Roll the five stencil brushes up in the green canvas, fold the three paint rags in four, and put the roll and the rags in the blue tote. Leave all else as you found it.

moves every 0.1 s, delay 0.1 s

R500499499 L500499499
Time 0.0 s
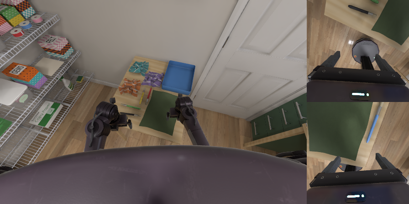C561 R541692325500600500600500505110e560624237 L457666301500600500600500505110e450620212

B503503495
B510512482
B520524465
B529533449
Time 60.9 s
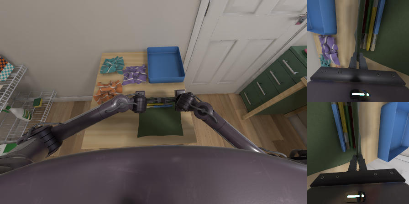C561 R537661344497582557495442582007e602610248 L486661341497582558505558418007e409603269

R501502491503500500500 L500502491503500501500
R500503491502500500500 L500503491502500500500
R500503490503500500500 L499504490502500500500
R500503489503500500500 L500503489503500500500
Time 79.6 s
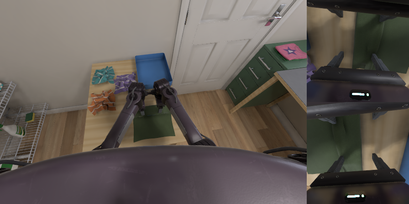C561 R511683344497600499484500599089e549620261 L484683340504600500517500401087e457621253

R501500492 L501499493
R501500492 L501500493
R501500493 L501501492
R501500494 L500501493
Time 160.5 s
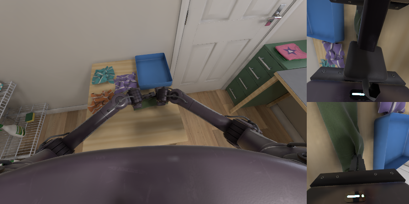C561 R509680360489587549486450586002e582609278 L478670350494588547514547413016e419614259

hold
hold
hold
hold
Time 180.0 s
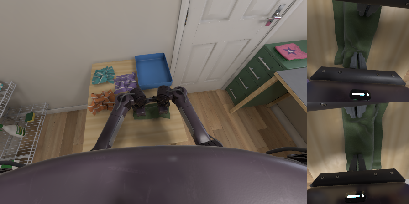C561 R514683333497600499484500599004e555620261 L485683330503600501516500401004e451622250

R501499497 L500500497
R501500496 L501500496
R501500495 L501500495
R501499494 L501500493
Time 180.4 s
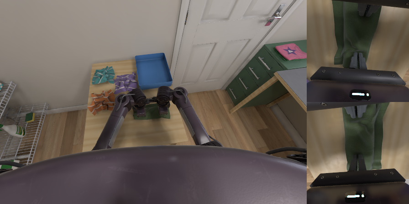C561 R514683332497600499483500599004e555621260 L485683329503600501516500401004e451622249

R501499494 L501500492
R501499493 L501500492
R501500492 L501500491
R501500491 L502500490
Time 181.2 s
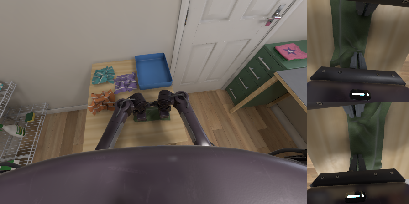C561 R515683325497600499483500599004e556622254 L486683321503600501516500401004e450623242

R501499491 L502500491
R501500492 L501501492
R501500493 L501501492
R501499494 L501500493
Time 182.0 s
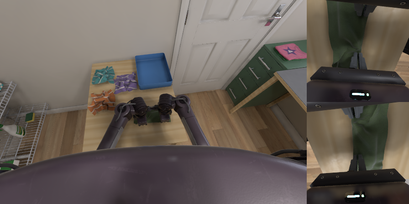C561 R516683321497600499484500599004e556623249 L487683316503600501516500401004e449624238

hold
hold
hold
R500496499 L500497499
R500492499 L500493500
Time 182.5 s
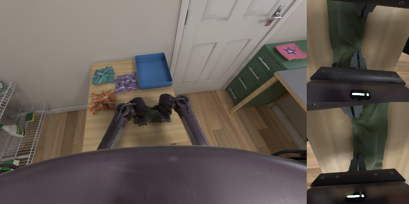C561 R516683321497600499483500599004e555623249 L487683316503600501516500401004e449624238

R500489499 L500489500
R500488500 L500488500
R500490503 L500489503
R499493507 L499493508
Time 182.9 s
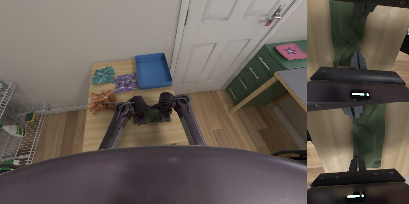C561 R516679321497600499483500599004e550623248 L487679317503600501516500401004e453623237

R498495512 L498495514
R497496516 L497496518
R498498515 L497498518
R498500512 L498501515
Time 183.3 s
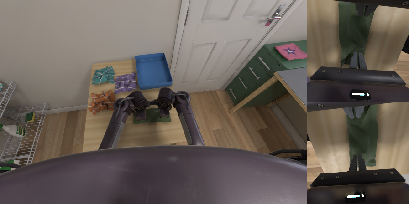C561 R515677328497600499483500599004e548622253 L486677324503600500516500401004e455623243

R498503510 L498503512
R499506508 L498505510
R500506505 L498506507
R500506502 L499506504
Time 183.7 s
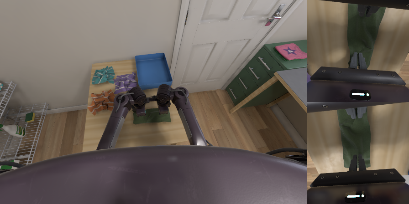C561 R514679331497600499484500599004e551621258 L485679329503600500516500401004e453622248

R499505501 L499506500
R500506499 L500506499
R500505498 L501505499
R501504499 L500504499
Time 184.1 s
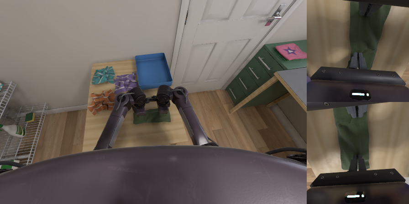C561 R514682332497600499483500599004e554621259 L485682329503600501516500401004e451622249

R500503500 L499503499
R500502499 L500502499
L500501499
hold
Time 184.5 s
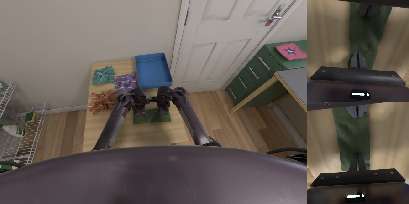C561 R514683332497600499484500599004e555621260 L485683330503600501516500401004e451622249

hold
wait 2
L500500498
R500499498 L500500497
R500499496 L501500495
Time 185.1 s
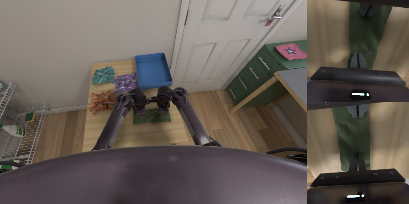C561 R514683332497600499483500599004e555621260 L485683329503600501516500401004e451622249

R501499495 L501500494
R501499494 L501500493
R501500493 L501500492
R501500492 L501500490
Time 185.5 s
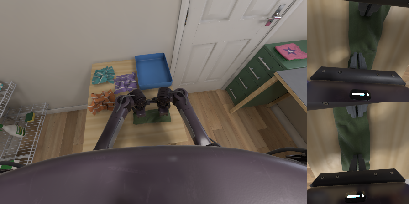C561 R514683330497600499484500599004e555621257 L485683327503600501516500401004e451623247

R502499491 L502500489
R502499490 L502500489
R501500490 L502501488
R501500490 L502501488
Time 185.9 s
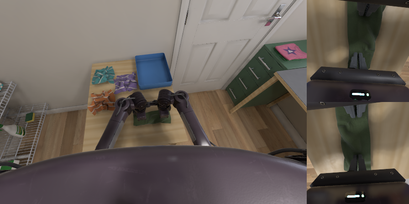C561 R515683326497600499484500599004e555622254 L486683322503600501516500401004e450623243

R502500490 L502501488
R502499491 L502501488
R501500490 L502501488
R501499490 L501501488
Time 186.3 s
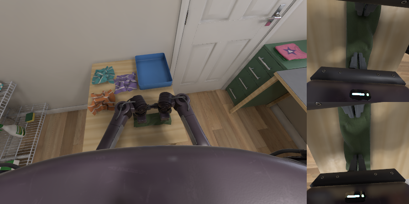C561 R516683322497600499483500599004e556623250 L487683318503600501516500401004e449624239

R501499491 L501500489
R501500492 L501500490
R501500493 L501500491
R501500493 L501501493
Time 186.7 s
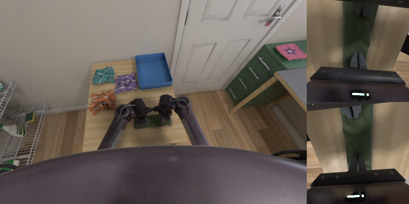C561 R516683319497600499484500599004e556623247 L488683314503600501516500401004e448624235

R501499494 L501501494
R501499496 L501500495
hold
L500501498
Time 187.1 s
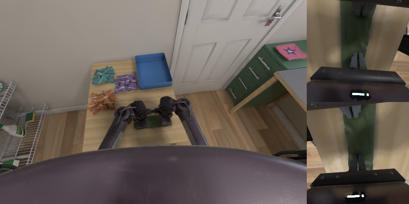C561 R517683317497600499484500599004e556623245 L488683312503600501516500401004e448624234

R500500499
hold
hold
hold
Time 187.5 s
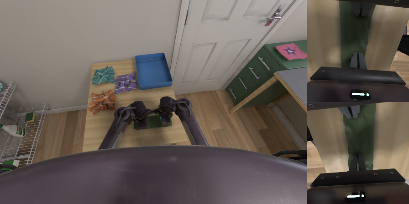C561 R517683317497600499484500599004e556623245 L488683311503600501516500401004e448624234

hold
hold
R500500499
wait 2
R500497500 L500498500
R500494500 L500495501
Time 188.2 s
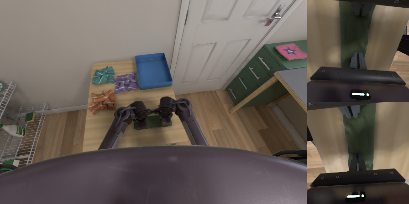C561 R517683317497600499483500599004e556623245 L488683311503600500516500401004e448624234

R499491500 L501491502
R498489501 L501488502
R498490501 L501490501
R500493500 L500493500
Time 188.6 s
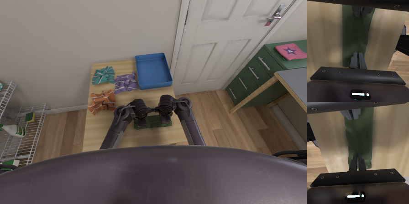C561 R516679318497600499484500599004e551623244 L488679312503600501516500401004e451624233

R500496499 L500496500
L500498499
hold
hold
R500499500500500500540 L500500500500500500540
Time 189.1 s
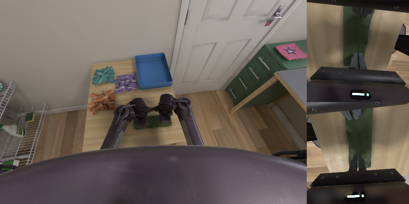C561 R516678317497600499483500599004e550623243 L488678312503600501516500401004e452623233

R499499500500500500540 L500499501500500500540
R499499501500500500540 L500499502500500500540
R499499501500500500540 L501499502500500500540
R499499501500500500540 L501499503500500500540
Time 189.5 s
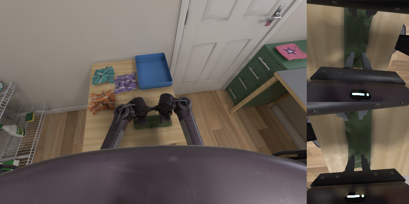C561 R516678318497600499484500599034e549623244 L488678313503600500516500401038e453623234

R499499501501500500540 L500499503501500500540
R499499500501500500540 L500499502501500500540
R499500500500500500538 L500499501500500500532
L500500500
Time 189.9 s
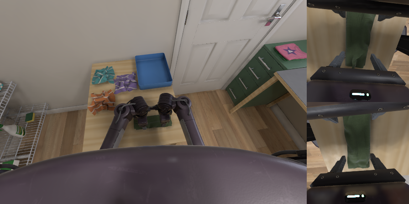C561 R515678319497600500483500599098e550623245 L489678315503600501516500401098e453623235

R500501499 L500501500
L500501499
R501501499 L500501499
hold
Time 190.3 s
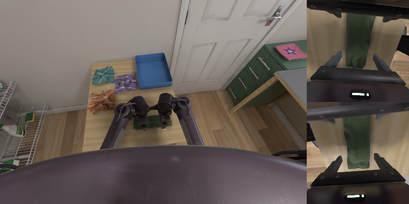C561 R515679319497600499484500599101e550623245 L489679315503600501516500401098e452623235

L500500499
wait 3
R500501499 L500501499
R500503499 L500503499
R500506499 L500506499
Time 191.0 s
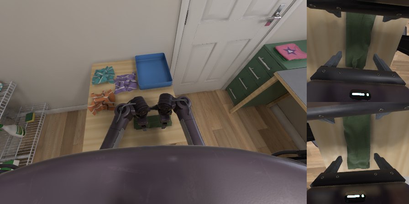C561 R515680319497600499483500599101e551623245 L489680315503600500516500401098e452624236

R499508500 L500508500
R500510500 L500509500
R500510500 L500510500
R500509499 L500510500
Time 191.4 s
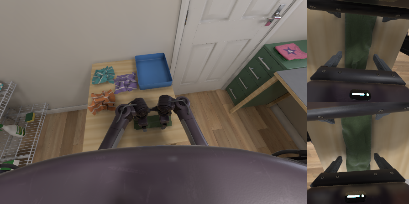C561 R515684319497600499484500599101e557623248 L488684315503600500516500401098e449624237

R500509499 L500509499
R500506499 L500506499
R500504499 L500504499
hold
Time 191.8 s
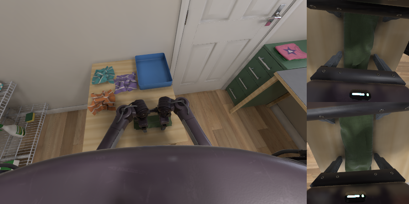C561 R515687319497600499484500599101e560623249 L489687315503600500516500401098e447624238

hold
hold
R500499499500500500497 L500499499500500500497
R500499499500500500496 L500499499500500500496
hold
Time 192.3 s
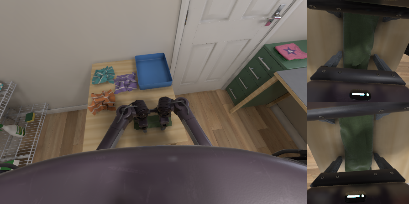C561 R515687319497600499484500599101e560623249 L489687315503600500516500401095e447624238

L500500500500500500497
R500500499500500500497
L500499499500500500497
R500499500500500500497
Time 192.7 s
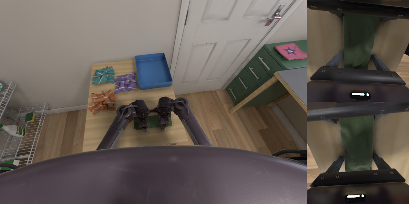C561 R515687319497600499484500599090e560623249 L489687315503600500516500401089e447624238

L500499499500500500497
R500499499500500500497
L500500499501500500497
R500500499500500500497
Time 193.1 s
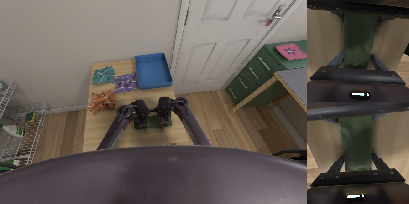C561 R515687319497600499484500599085e560623249 L489687315503600501516500401083e446624238

L499499499500500500497
R500499499501500500497
L500500499500500500497
R500500499500500500497
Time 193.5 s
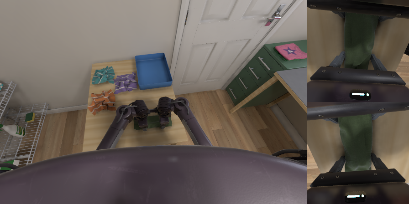C561 R515687319497600500484500599082e560623249 L488687315503600501516500401077e446624238

L500499499500500500497
R500499499500500500497 L500499500
L500500499500500500497
R500499499500500500497
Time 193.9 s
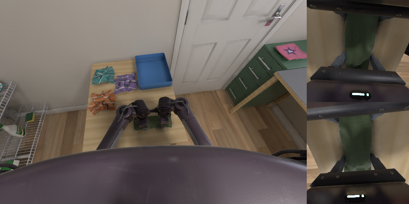C561 R515687319497600500484500599076e560623249 L489687315503600501516500401072e447624238

L500499499500500500497
R500500499500500500497
L500499500500500500497
R500500500500500500497
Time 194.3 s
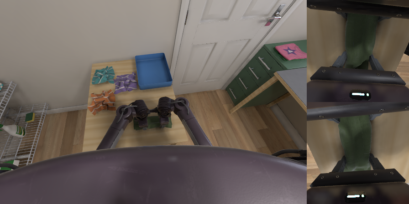C561 R515687319497600499484500599067e560623249 L488687315503600500516500401066e447624238

L500500499500500500497
R500499499500500500497
L500499499500500500497
R500499499500500500497 L500499499
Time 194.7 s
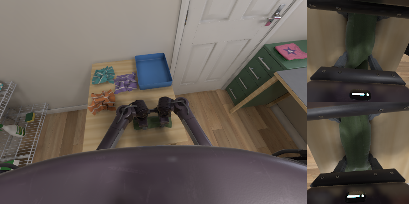C561 R515687319497600499484500599064e560623250 L488687315503600500516500401060e447624238

L500500499501500500497
R500500499500500500497 L500500499
L500499499500500500497
R500499499501500500497
